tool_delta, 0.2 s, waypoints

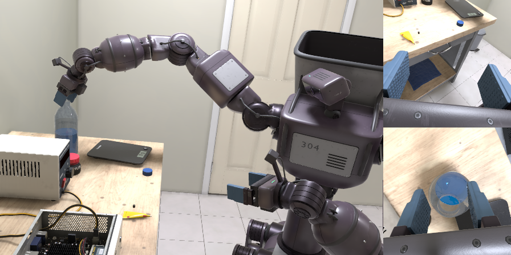R -425 400 1295, -44 89 14, 29 0 96, 52. L 182 448 848, -75 21 63, 64 0 77, 94. Camera 1516, 4 34 94, 99 -10 0

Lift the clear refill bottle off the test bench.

R498501504 L500500500
